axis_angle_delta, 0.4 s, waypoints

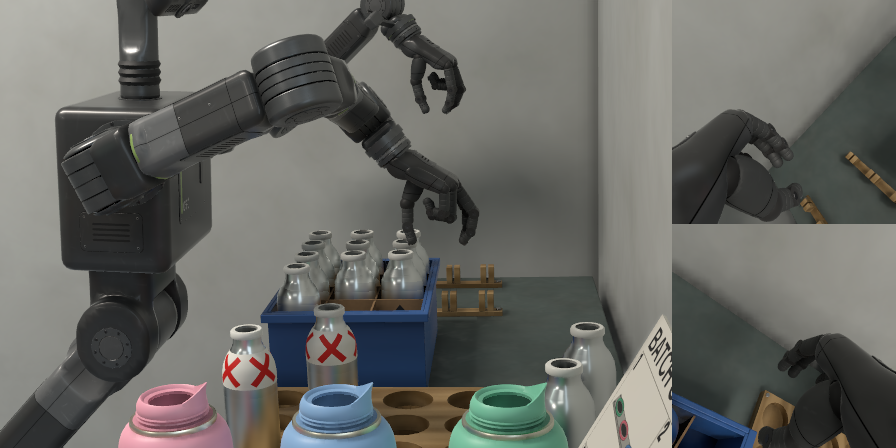R 469 -23 1007, 2 -1 -100, 100 -6 3, 64, tips 14 7 124, 23 86 126, 6 86 125, -10 41 65, -21 39 59. L 450 440 1153, 0 0 -100, -96 26 0, 26, tips 15 -27 124, 21 -68 126, 4 -67 125, -9 -33 67, -20 -33 62. Base. Camera 550 -1673 1384, -14 97 -21, 99 13 -5

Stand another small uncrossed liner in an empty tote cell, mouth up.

right position: 9.2 -13.8 0.2; rotation: 0.08 0.14 -0.99 5.6; thumb: 0.0 0.0 0.0; index: 0.0 0.0 0.0; middle: 0.0 0.0 0.0; ring: 0.0 -0.1 0.0; little: 0.0 0.0 0.0
left position: 0.0 0.1 0.0; gripper: 2.5; thumb: 0.1 -0.1 -0.1; index: 0.0 0.0 0.0; middle: 0.0 0.1 -0.1; ring: -0.1 0.0 0.1; little: 0.0 0.0 0.0
base: 0.0 0.0 0.0
